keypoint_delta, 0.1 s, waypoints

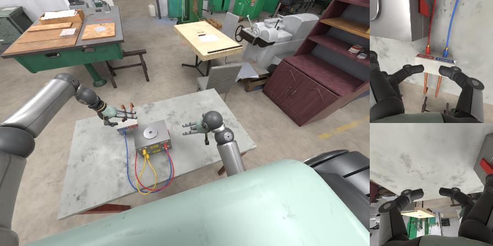R 95 605 388, -7 90 42, -99 -1 -13, 29, tips 0 -24 129, 23 102 129, 0 22 131, -23 99 133. L -387 610 430, 23 97 6, -91 24 -34, 28, tips 0 24 129, 23 -102 129, 0 -22 131, -23 -99 132. Base. Camera 778, 0 82 58, 100 0 0

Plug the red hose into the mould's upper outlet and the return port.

R501500500504501501495501499t500500500i500500501m500500500r500504496 L455467472504499499495502497t500500501i500500500m500500500r500496496 B500500500
